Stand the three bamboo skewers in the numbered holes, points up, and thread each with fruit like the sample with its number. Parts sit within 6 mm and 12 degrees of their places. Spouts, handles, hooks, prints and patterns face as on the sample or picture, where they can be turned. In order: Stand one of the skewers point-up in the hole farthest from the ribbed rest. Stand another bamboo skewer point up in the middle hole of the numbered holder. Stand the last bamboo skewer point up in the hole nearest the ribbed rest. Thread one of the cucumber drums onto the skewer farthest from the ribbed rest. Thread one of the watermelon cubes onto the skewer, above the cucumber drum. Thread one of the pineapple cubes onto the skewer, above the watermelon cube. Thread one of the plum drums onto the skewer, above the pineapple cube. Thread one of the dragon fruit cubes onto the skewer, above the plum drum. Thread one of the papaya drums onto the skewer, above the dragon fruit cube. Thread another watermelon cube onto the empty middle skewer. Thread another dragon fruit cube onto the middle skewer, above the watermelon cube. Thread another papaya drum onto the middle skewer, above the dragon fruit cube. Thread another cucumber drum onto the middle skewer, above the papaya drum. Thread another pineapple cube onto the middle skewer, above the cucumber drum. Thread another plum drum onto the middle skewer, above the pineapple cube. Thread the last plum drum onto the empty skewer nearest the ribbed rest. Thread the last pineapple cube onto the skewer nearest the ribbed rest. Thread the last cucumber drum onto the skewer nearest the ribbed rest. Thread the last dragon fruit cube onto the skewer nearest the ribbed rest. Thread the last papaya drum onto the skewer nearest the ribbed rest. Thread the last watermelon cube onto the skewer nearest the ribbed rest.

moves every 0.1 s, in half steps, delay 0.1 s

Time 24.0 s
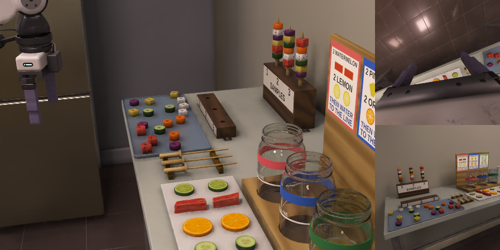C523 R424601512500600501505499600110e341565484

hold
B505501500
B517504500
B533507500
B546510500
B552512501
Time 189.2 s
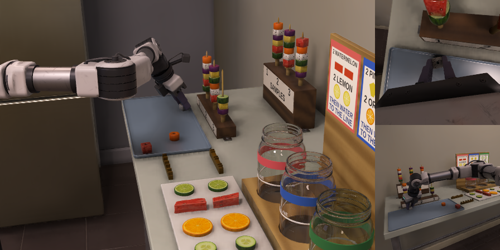C523 R493658662543586526552500414024e455599556

hold
R500500500500500500494
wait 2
R500486500
R501470498
R505442491499506502500
R509424479499512502500
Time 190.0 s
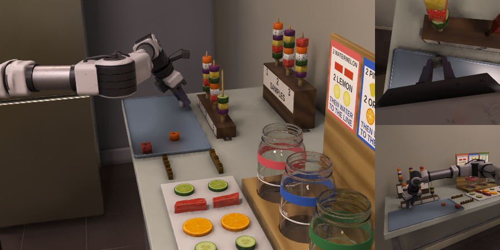C523 R493652661543587525551500414023e455596556

R520414457500514500500
R530420437500516500500
R536424424500518500500
R538428421500518500500
R540430419500516500500
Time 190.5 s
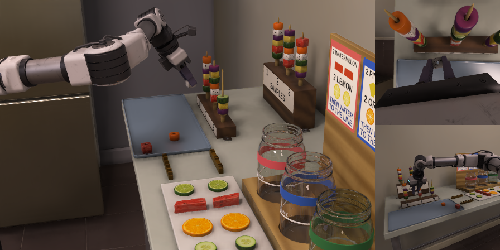C523 R501631645546587519537500407023e452585546

R540430419500516500500
R538430418500516500500
R538434418498516499500
R538444418498516499500
R535454425500514500500
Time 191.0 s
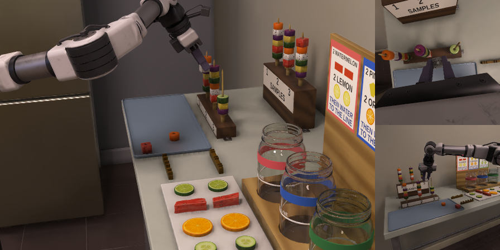C523 R511613623549587512524500403023e445577535

R527470445500510500500
R518482465500506500500
R508494483
R502498494
R500500500
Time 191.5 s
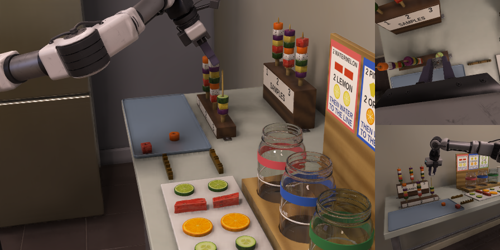C523 R516608615549587510519500402023e443576531

hold
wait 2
R513502503
R525504504
R529508505
R526510503
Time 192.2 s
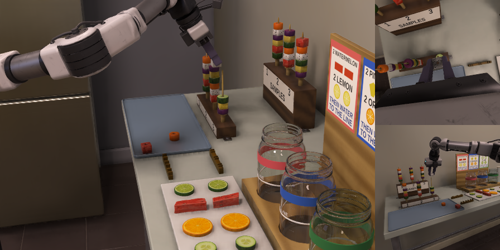C523 R518609615549587510519500402023e444576533

R516514503
R506518502e504516501
R500524500
R500528500
R500540500
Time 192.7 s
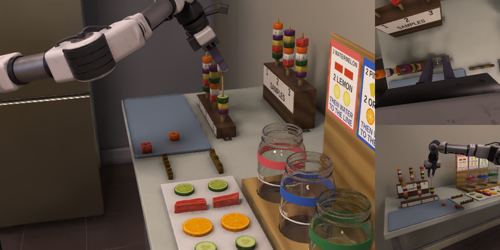C523 R522613616549587510519500402023e446579534

R500554500
R500564500
R500568500
R500556500
R500542500
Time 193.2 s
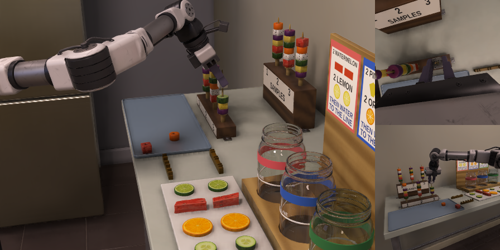C523 R522626616549586510519500402023e446585533

R500530500
R500522500
R500516500
hold
hold
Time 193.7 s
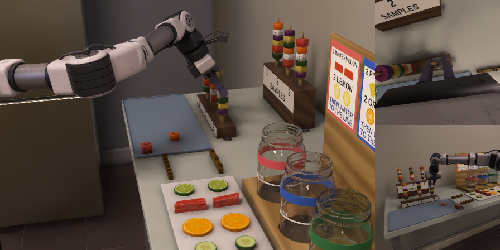C523 R522631616550586510519500402023e446588532

R501510498500502503514
R500506500
R500504500499500502500
hold
hold
R500498500
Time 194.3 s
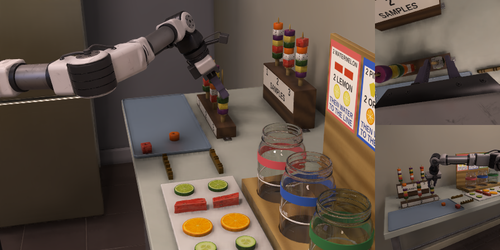C523 R521632616549587509518500402037e446588532

hold
hold
R491500498
R477500497
R455500492
R437506485500500500503
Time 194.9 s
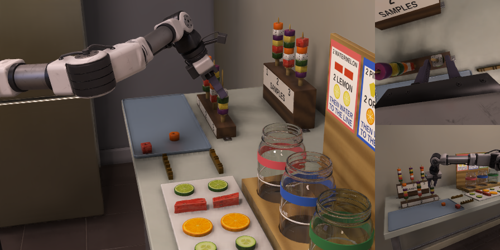C523 R518632616549586509518500402037e445587530

R425522478
R419540473
R420554472
R424558470
R433554472
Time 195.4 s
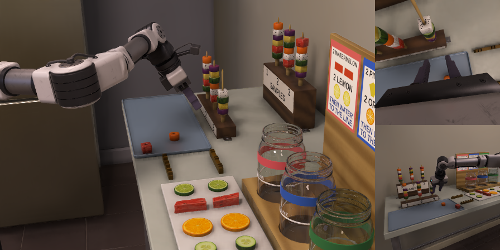C523 R500639610550586509518500402040e439590519

R442546476
R459532484
R475520490
R488510496
hold
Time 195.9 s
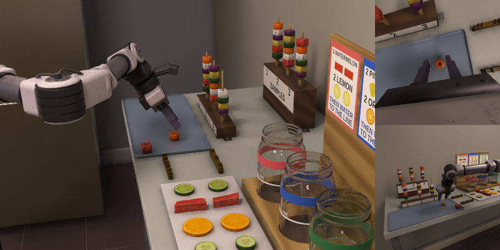C523 R487649604550586509518500402040e433595511

R500500500
hold
R500502500
R500512500
R500522500
R501532498
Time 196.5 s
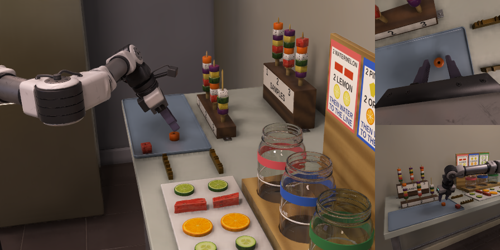C523 R487651604549587509518500402040e433595511

R500538500500502500483
R500528500
R500512500
hold
R500500500
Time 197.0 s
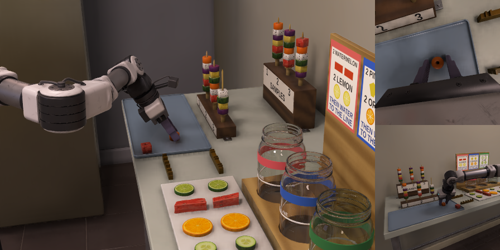C523 R487658604549587508517500402036e433599511

hold
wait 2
R500500500500498500497
hold
hold
R500488500
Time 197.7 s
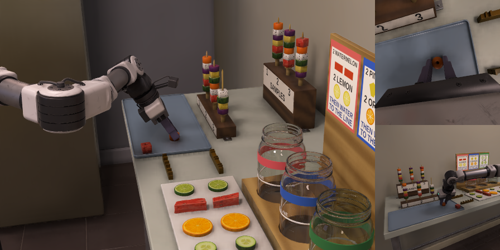C523 R487658604549587509518500402026e433599511

R502472501
R506446502
R512426504
R528412510
R543408517
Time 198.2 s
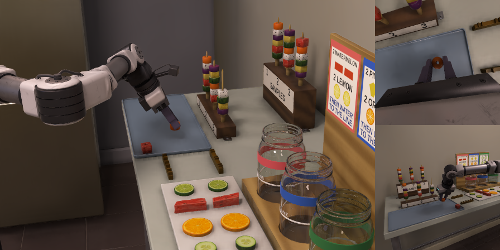C523 R488647604549587509518500402026e433594512

R555408521
R559410522
R562412522500502500500
R562414522
R562422522500500500500
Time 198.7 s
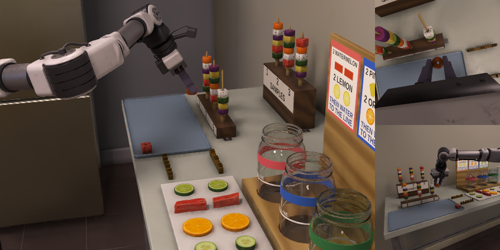C523 R502623610549587509518500402026e438582521

R558434521
R543456517
R530474511
R515490504
hold
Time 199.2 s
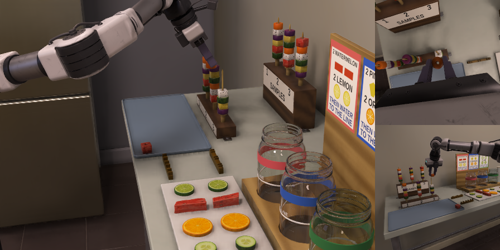C523 R515609615549587509518500402026e443576531

R500500500
hold
R502500501
R513502503
R526504506
R532508505
